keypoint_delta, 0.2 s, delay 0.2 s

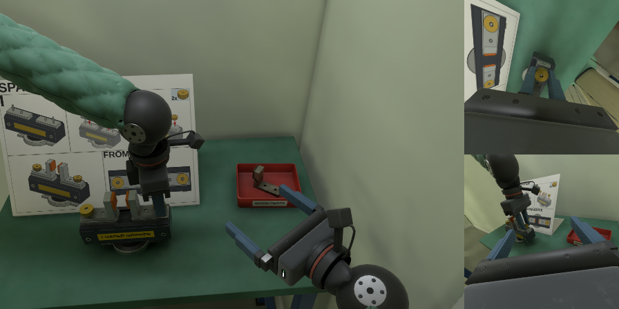R 54 463 388, -64 7 76, 76 -4 64, 110. L -135 550 474, 0 100 0, 24 0 -97, 25. Camera 1539, 1 66 75, 100 -2 0

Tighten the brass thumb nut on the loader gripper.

R500500500 L500500500503501485498501515
